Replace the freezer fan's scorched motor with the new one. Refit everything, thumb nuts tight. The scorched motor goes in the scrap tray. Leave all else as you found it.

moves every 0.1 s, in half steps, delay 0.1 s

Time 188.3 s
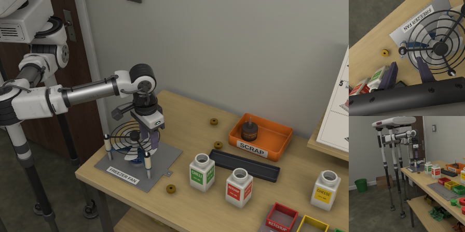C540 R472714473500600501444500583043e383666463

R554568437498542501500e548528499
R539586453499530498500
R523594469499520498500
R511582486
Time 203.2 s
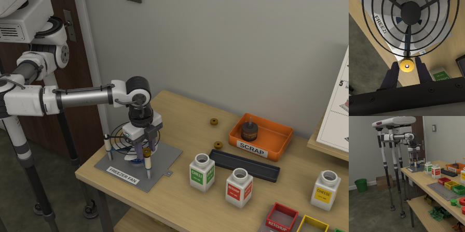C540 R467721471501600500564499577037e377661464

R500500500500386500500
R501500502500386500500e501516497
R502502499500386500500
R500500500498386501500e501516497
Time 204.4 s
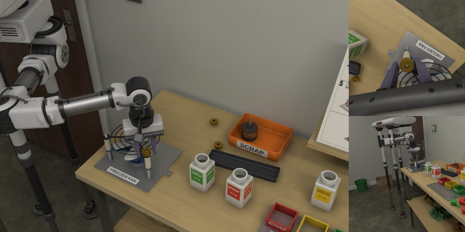C540 R467721471500600500405500469037e378672462

R500500500500386500500
R500500500500386500500e502510499
R500500500500394500463
R500500500500434500500
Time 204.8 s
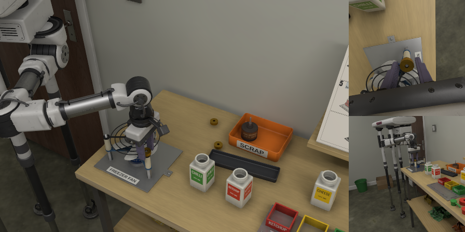C540 R467721471500600500451500413037e378675462

R500500500500476500500
R500500500
hold
hold
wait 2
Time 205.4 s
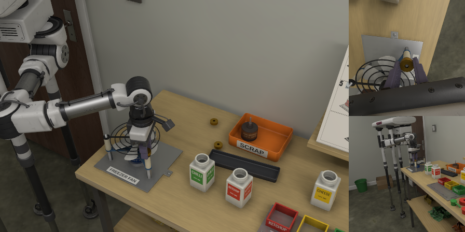C540 R467721471500600500479500402027e378676462

R500500500500550500500e498490501
R500500500500600500500
R500500500500618500500e498488501
R500500500500618500500
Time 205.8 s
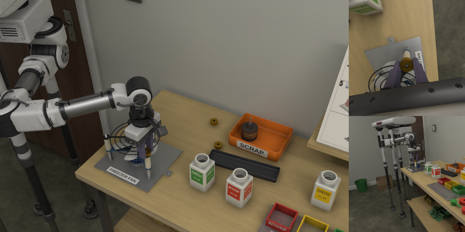C540 R467721471500600500437500423027e378675462

R500500500500618500500e498488501
R500500500500618500500e496482502
R500500500500618500500
R500500500500618500500e496486502
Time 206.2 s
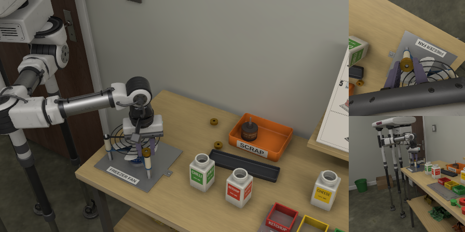C540 R467721471500600501401500489027e378672462

R500500500500620500500
R500500500500620500500e496484502
R499500498500618500500
R499500498500618500500e499482503
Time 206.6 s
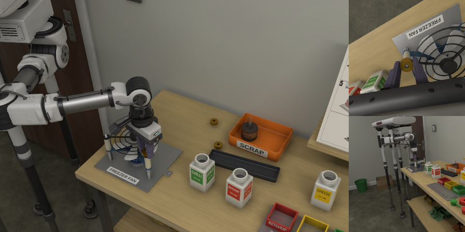C540 R467721471501600500438500578027e377669462

R499500498500618500500e497476504
R500500500500618500500
R498500501500620500500e497480504
R497500499500620500500
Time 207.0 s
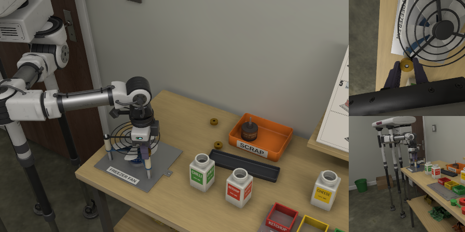C540 R467721471501600500521500598027e377665463

R497500499500618500500e498476505
R499500498500618500500
R499500498500618500500e498476505
R499500498500620500500e499470507
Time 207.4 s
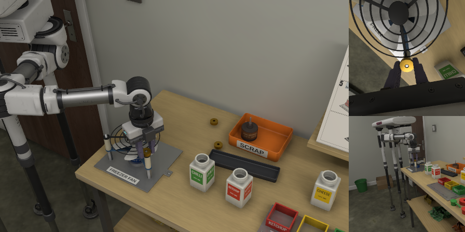C540 R467721471500600500584500554027e377660464

R497500499500620500500
R499500498500610500510e499474507
R499500498500568500500
R499500498499526498500
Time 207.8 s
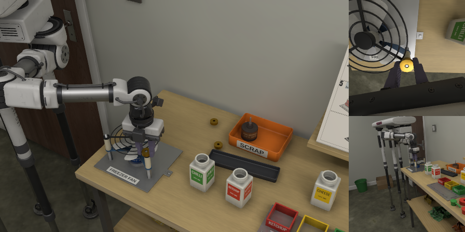C540 R467721471500600500594500465027e377654465

hold
hold
hold
R501500502500490500500
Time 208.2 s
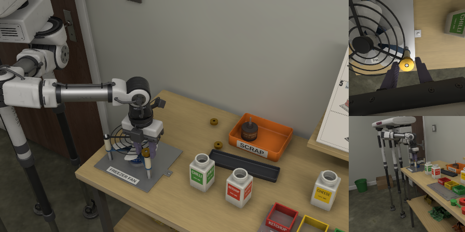C540 R467721470501600499592499460037e377654466

R501500502500452500500
R500500500500410500500e497520495
R500500500501390502500
R500500500499386503500e499522494
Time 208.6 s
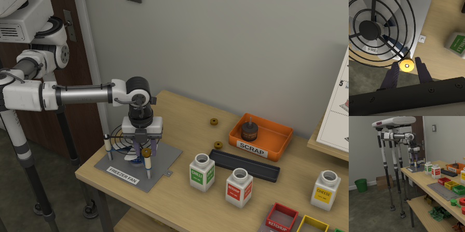C540 R467721471501600500600499505037e377656465

R501502502500386500500
R501500502500386500500e500520496
R500500500500386500500
R500500500500386500500e498518496
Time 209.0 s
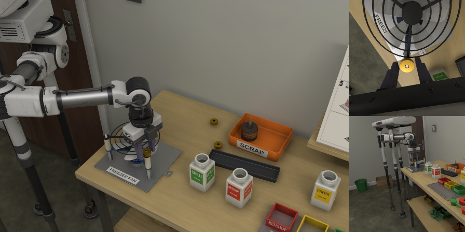C540 R467721471501600500570499572037e377662464

R500500500500386500500
R500500500498386501500
R500500500498386501500e501516497
R500500500500386500500
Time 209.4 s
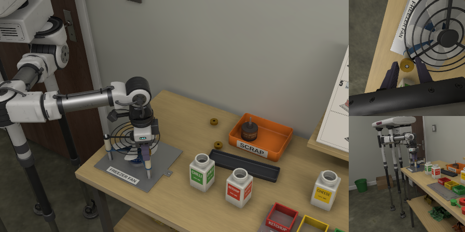C540 R467721471501600500481500598037e377667463

R500500500500388500500e499512498
R500502500500388500500
R500500500498386501500e504514498
R500500500500386500500
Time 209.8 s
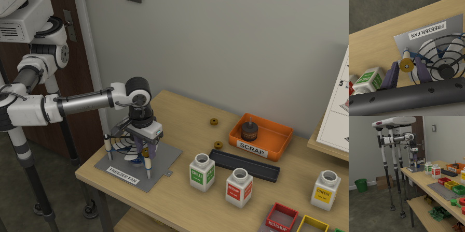C540 R467721471501600500419500559037e377670462

R501500502500386500500e502510499
R500500500500386500500
R500500500498386501500e502508499
R500500500500386500500
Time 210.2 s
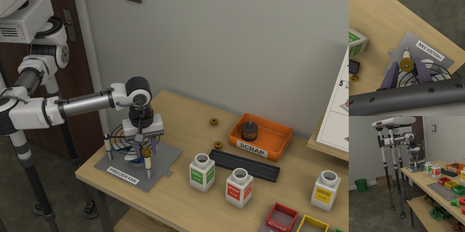C540 R467721471500600500405500467037e378673462

R500500500500386500500e502510499
R500500500500394500463
R500500500500434500500
R500500500500476500500
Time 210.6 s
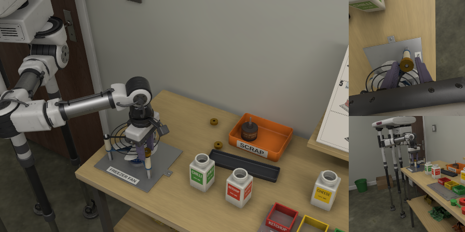C540 R467721471500600500457500410037e378675462

hold
hold
hold
hold
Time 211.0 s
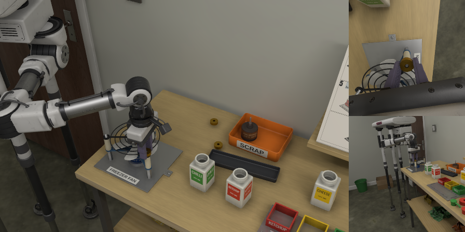C540 R467721471500600500461500408027e378676462

hold
R500502500500546500500e498488501
R500502500500592500500
R500502500500610500500
R500502500500610500500e498490501
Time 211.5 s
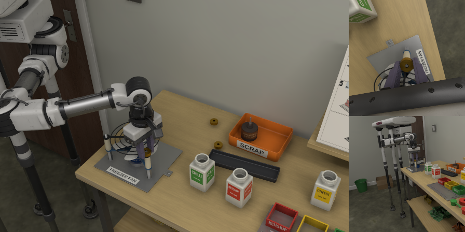C540 R467721471500600500425500433027e378674462

R500502500500610500500
R500502500500610500500e498488501
R500502500500612500500
R500502500500612500500e496484502
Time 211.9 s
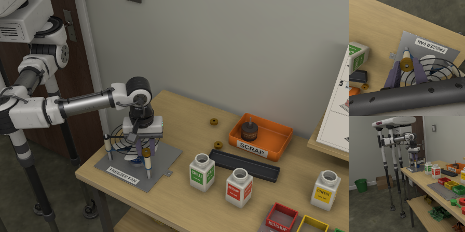C540 R467721471500600500400500500027e378672462

R500502500500610500500
R500502500500610500500e496486502
R500502500500610500500
R500502500500610500500e499482503
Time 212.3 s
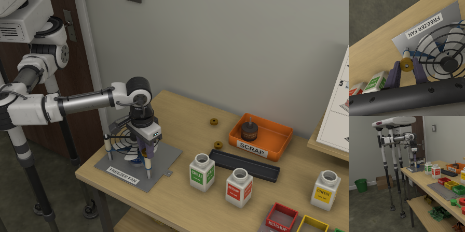C540 R467721471500600500441500581027e377669462

R500502500500610500500
R499502498500610500500e499484503
R499502498500612500500e497480504
R499502498500612500500
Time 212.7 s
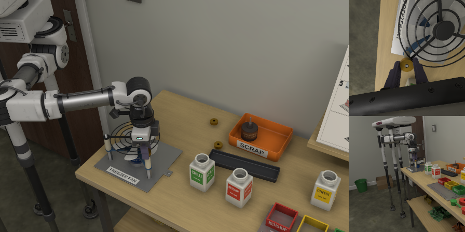C540 R467721471500600500509500600027e377666463

R500502500499610498500e495478504
R498502501499610498500
R497502499500610500500e498476505
R497502499500610500500
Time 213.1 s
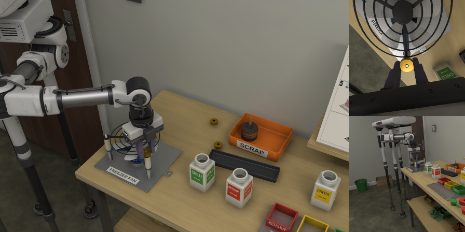C540 R467721471501600500580500560027e377661464

R497500499500610500500e503478505
R497500499500610500500
R497500499500612500500e499474507
R497500499500612500500
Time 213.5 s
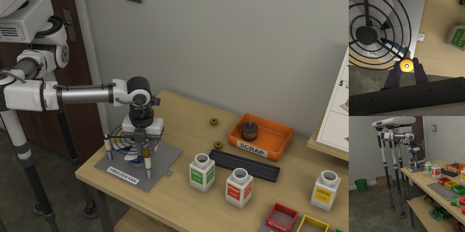C540 R467721471500600499596500472027e377656465

R497500499500610500500e500470509
R497500499499604498500
R499500498500568500500
R499500498500528500500
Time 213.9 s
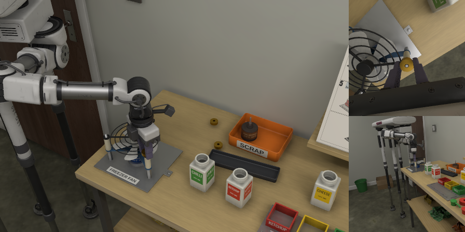C540 R467721471500600500551500414028e378650467

R500500500
hold
R500500500500504500515
hold
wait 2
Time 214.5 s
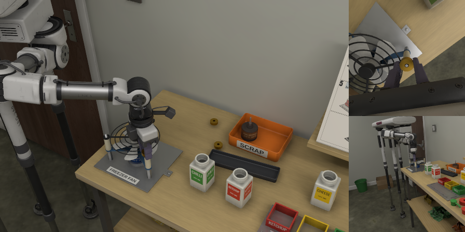C540 R467721471500600500547500412028e378650467

hold
hold
hold
hold
R502476499500488500500
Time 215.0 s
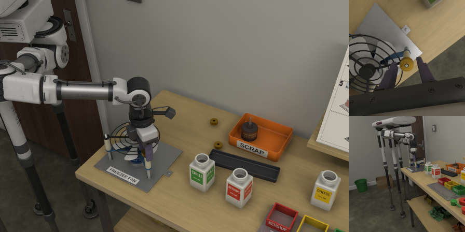C540 R467721471500600500546500411043e378650467

R505450502500472500500
R522446514500440500500e515512495
R543456526500412500500e541532487
R561480535500396500500e564532490
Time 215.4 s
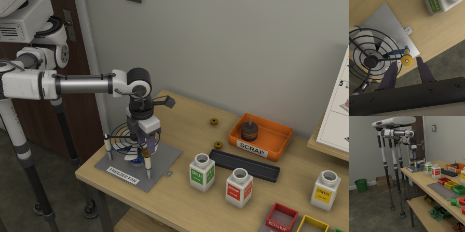C540 R469713472500600500566500425043e379650467

R572500539498388501500e574528493
R573512543498386501500e581530497
R573520543500386500500e580532502
R571526542500386500500e578536505
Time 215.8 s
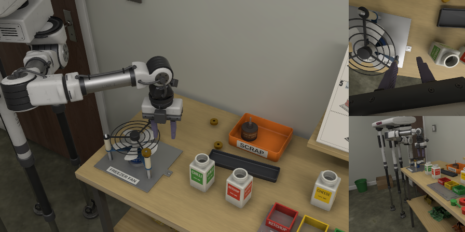C540 R484711480500600499600500496043e394657465

R570530540500386500500e578536510
R571532542500386500500e576530515
R568534541500386500500e573530519
R567536539499384498500e570530522
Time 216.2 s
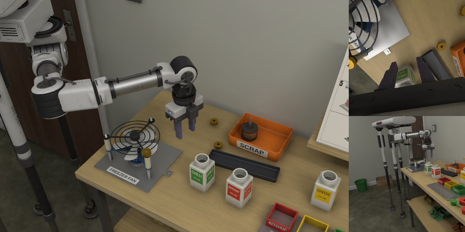C540 R499718489500600500568500573043e411664467

R567538539499384498500e567528526
R565540538500386500500e567530528
R562544537500386500500e563532530
R557552533499386498500e557532531
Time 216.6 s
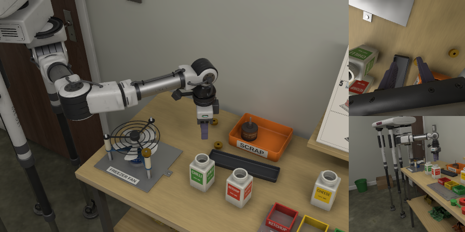C540 R514726498500600501488499599043e427671473

R549558528497392499500e549534530
R531554519498416501500e532530520
R513546509500444500500e512526507
R504526503501470497500e503516501
